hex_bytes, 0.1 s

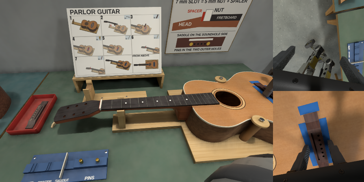R 517 332 372, 1 100 0, 100 -1 8, 44. L -399 250 -50, 1 100 0, 34 -1 94, 110. Base. Head -30 41. Camera 1283, 0 66 75, 100 0 0

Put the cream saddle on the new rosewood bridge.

7F87BC71D80080080098B800800800800800800000800800800800800
